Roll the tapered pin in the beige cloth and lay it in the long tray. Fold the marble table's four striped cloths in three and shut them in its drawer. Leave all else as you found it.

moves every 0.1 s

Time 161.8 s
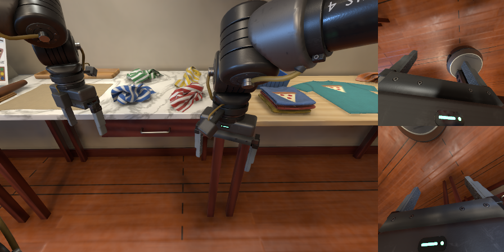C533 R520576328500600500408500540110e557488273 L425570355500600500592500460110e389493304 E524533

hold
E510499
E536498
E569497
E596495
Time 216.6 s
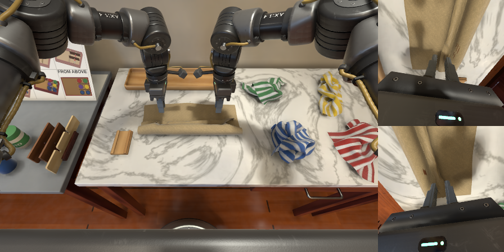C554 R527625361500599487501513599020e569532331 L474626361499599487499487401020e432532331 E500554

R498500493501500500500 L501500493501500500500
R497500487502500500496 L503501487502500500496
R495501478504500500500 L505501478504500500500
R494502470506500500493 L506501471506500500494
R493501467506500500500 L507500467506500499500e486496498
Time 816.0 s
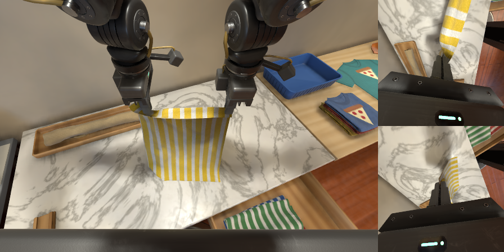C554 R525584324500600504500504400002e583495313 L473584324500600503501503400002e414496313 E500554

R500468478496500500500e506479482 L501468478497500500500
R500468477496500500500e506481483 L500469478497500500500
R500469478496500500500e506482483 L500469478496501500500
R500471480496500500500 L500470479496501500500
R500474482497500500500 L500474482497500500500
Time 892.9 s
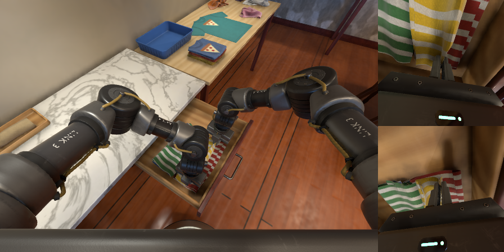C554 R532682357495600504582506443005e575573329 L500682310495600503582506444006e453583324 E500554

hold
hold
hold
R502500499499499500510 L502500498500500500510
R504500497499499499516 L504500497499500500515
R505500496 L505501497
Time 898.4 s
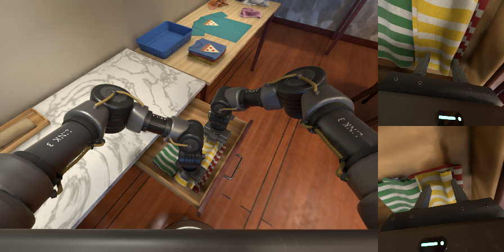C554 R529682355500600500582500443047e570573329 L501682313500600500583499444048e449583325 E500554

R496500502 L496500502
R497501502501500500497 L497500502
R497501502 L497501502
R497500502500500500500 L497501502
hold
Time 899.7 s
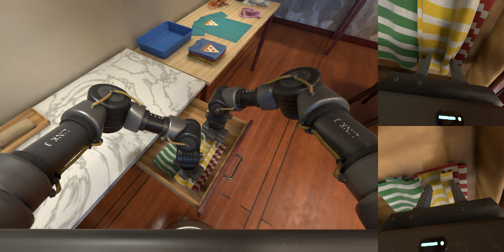C554 R528682356500600500582500443044e567574329 L499682314500600500582500443045e447583325 E500554

R499504500 L499504500
R499503500 L499503501
R499503500 L499503501
R500504500 L500504500
R501505501 L500504500
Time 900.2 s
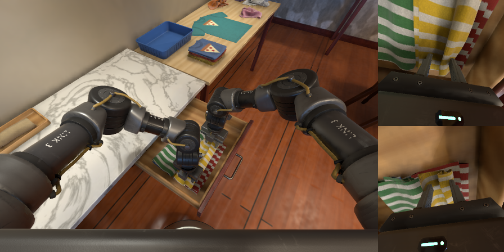C554 R527684356500600500583500444041e566575329 L499684315500600500583500444042e447585325 E500554

R501506501 L500504500
L500503501
hold
hold
hold
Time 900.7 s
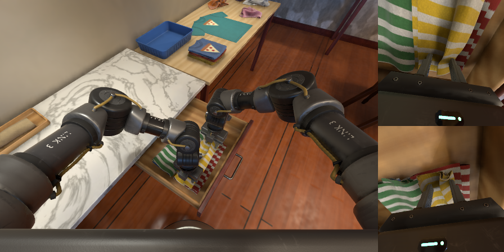C554 R527685356500600500583500444041e565576329 L499685315500600500582499443042e447585324 E500554

hold
hold
R500502500 L500501500
R500503500 L500502500
R500503500
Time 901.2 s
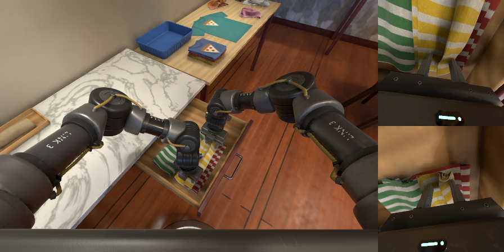C554 R527686356500600500583500444041e565576329 L499685315500600500582500443042e447586324 E500554

hold
L500501500
R500501500
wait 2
L500500500
R501501500500500500504 L500500500500500500504
R501501499 L501501500
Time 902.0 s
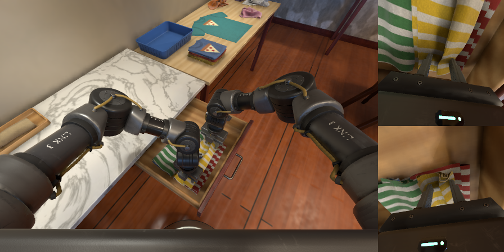C554 R527686357500600500583500444041e565577329 L499686315500600500582499443042e447586324 E500554

R502500499500500500508 L501501499500500500507
R502500499 L502500498
R502500499500500500504 L502500498501500500503
R502501498
R502501498500500500504 L501500499500500500504
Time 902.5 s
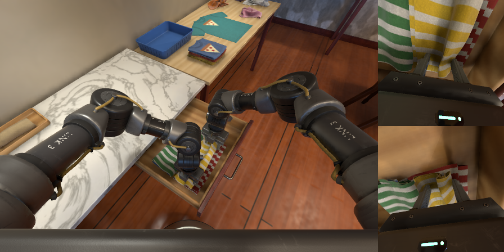C554 R528686356500600500583500444053e567577329 L500686314500600500583500444052e448586324 E500554

R502501498 L502500499
R502501498500500500504 L502501499500500500503
L502501499
R502501499499500500504 L501500499500500500503
R502501499 L501500499
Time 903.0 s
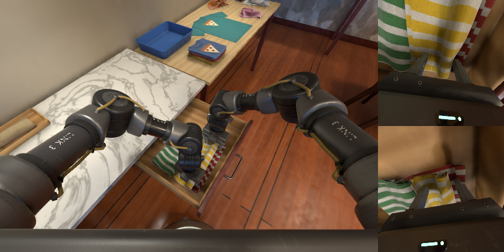C554 R529686355500600500583500444065e568577329 L501686313500600500582500443062e448586324 E500554

R502501498500500500504 L502501499500500500504
R502501498 L502501499
R502501499500500500504 L502500499500500500503
R502500499 L502500499
R502500499
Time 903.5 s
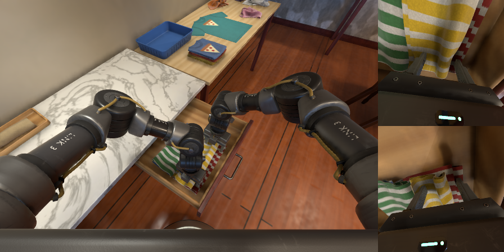C554 R530686354500600500583500444073e569577329 L502686313500600500582500443069e449587323 E500554

R501501499 L501500499
hold
hold
L500501500
hold
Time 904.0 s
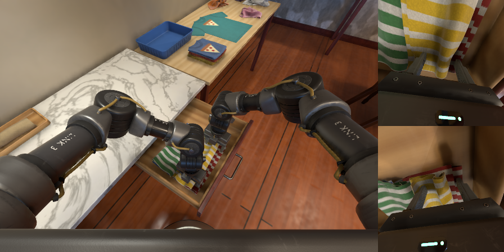C554 R531686354500600500583500444073e570577329 L502686313500600500582500443069e450587323 E500554

hold
hold
R501495500 L500495500
R501490500 L500490500
R500487500 L500488500
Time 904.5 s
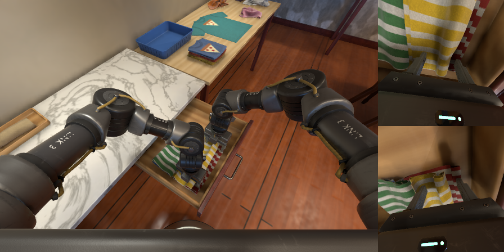C554 R531684354500600500583500444073e570575329 L502683313500600500582500443069e449586324 E500554

R499487500500500500493 L500488500500500500495
R499487501 L499488501
R497489502499500500473 L498490502499500500480
R494493505 L495494503
R490497506500500500488 L493497504500500501495
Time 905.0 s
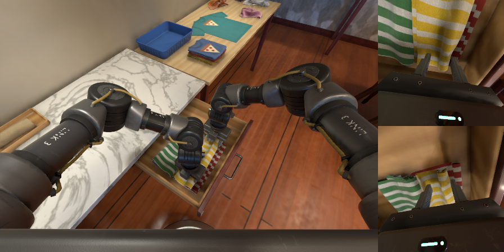C554 R529679356500600499583500444040e570571330 L500679314500600500582500443045e447582325 E500554

R491500505 L494500504
R494502503 L496501503500500500500
R499503502 L498503501
R499504501500500500497 L498504501500500500497
R499504501 L498504501
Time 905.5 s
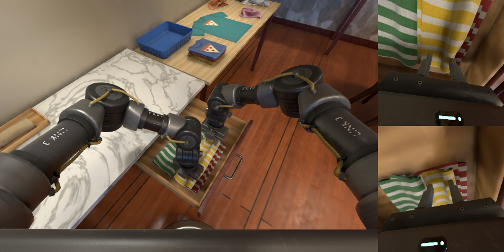C554 R527680357500600500583500444037e567573330 L499680315500600500582500443042e446583326 E500554

R498504501 L498504501500500500497
R498504500500500500497 L499504500
R498504500500500500496 L499504500
R499504501500500500497 L499504501
R499504501 L498505501500500500497
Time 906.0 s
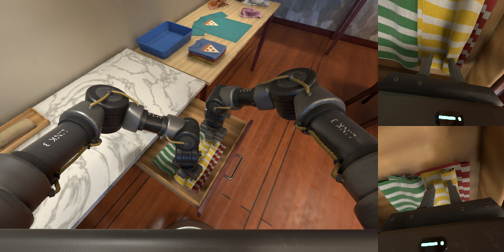C554 R526682357500600500583500444031e565574329 L498682315500600500582500443036e445584325 E500554

R499504501 L499505501
R499504501 L499504501
R499505500 L499503500
R499505500500500500497 L499504500
R500505500 L499505500
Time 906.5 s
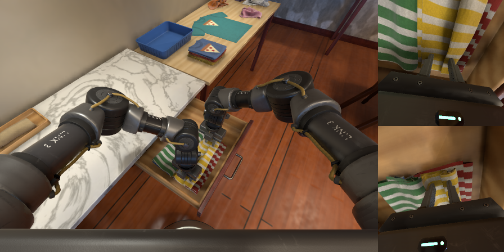C554 R525684358500600499583500444028e564576329 L498684316500600500582500443036e445585325 E500554

R500505501 L499504501
L499503500
hold
R501502500 L500502499500500500497
R501502500500500500503
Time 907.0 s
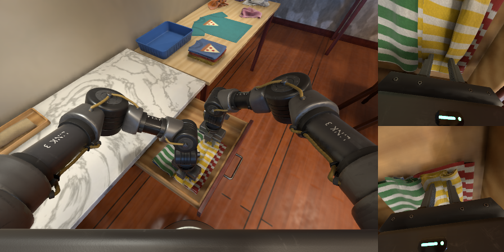C554 R525685358500600499583500444028e563577329 L497685316500600500582500443034e445586325 E500554

R501501500500500500503
R501501501500500500503 L500502500
hold
R501501500500500500497
R501501500
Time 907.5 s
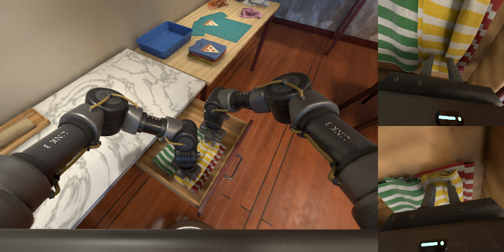C554 R525685358500600499583500444028e563577329 L497685316500600500582500443033e445586325 E500554

L500502500500500501503
hold
hold
L500502500500500500497
R500501501500500499503 L500502500499500499500
R500502501498500496503 L500502500497500496500
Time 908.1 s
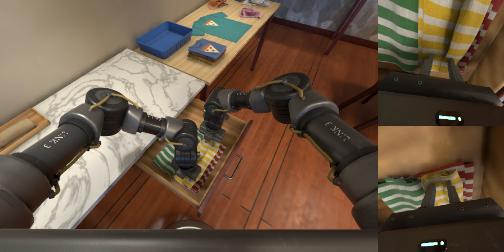C554 R525685358500600499583499444028e562577329 L497685316501600500583499444034e444586325 E500554

R500502501496500493503 L500502499495500493500
R500502501495500491500 L499502499494500492503e478501501
R500501501495500492497 L500502500495500492500
R500501500497500495500 L500501500497500495500
R501502500499500498490 L500501500498500498500
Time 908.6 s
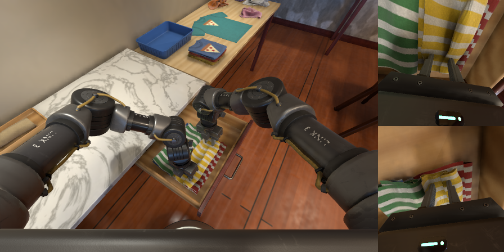C554 R526685358512599492582486444028e549579326 L498685316512599492582485444036e436586325 E500554

hold
R501501500500500500510 L500502500
hold
hold
hold
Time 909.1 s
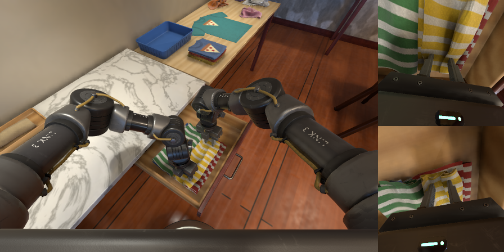C554 R525685358513599492582485444030e548579326 L497685316513599491581484444036e435587325 E500554

R500501500500500500503 L500502500500500500503
L500501500
R500502500500500501503 L500501499501500501504
R501502500501500502500 L501501499501500502500
R502501499501500502503 L501501499501500502503
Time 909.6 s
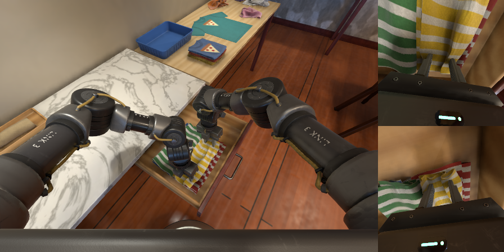C554 R526685358512599492582486444035e550579327 L498685316512599492582485444042e436586325 E500554

R502501499501500502500 L501501499501500502500
R501501499501500502500 L501502499501500502500
R501501499501500502500 L501501500502500503500
R502502499501500502504 L501501499502500503504
R502501499502500503500 L502501499502500503500
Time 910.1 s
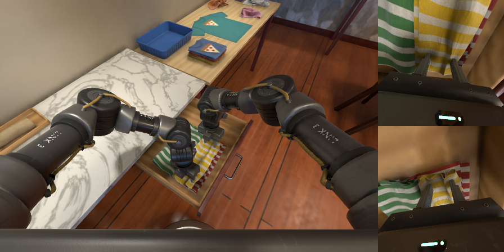C554 R526686357508600495582490444042e555578328 L498685315507600495582491444048e440586325 E500554

R501501499502500503503
R502502499501500502500 L501501499501500502500
R501502499501500502500 L501502499502500502504
R501501499502500502500 L502501499502500503500
R502501499502500502505 L501501500502500503503
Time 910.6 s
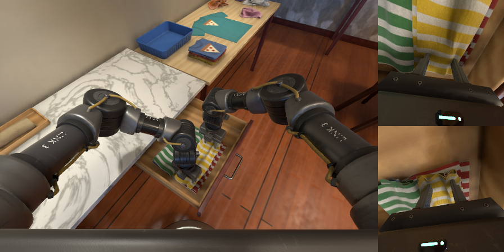C554 R527686357504600498582496443045e561578328 L499685315503600498582496444053e444586324 E500554

R503501500501500502500 L502501500
R502501500501500502503 L502501499501499502503
R501501499501500502500 L501502499
R501501499501500502504 L501503499501500501503
R502501499 L501502499
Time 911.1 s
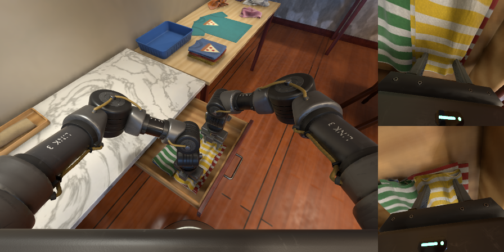C554 R527686356500600500582500443056e566577328 L499686314500600500583499444061e447587324 E500554

R502501499500500501504 L501502499501500501504
R502501499 L502502499
R502501499 L502501499
hold
hold
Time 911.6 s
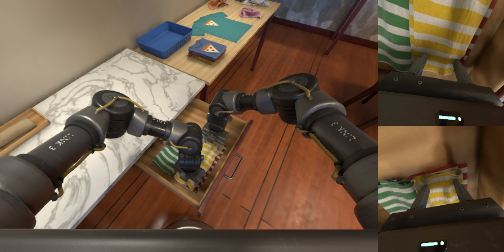C554 R528686356499600500582501443060e567577328 L500686314499600501583501444065e448587323 E500554

hold
R501497499 L501496499
R501493499 L501492499
R500489500 L500489500
R500488500 L500488500499501500500
R500488500500500499500 L500488500
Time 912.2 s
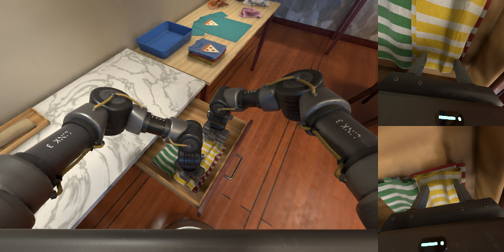C554 R528683356499600500582501443060e569575329 L500683314499600500583501444065e447585324 E500554

R501488501 L500488499
R501487503 L498487497
R503487505 L496487495500500499496
R505486507 L494486492
R506485509 L492485491500500500495
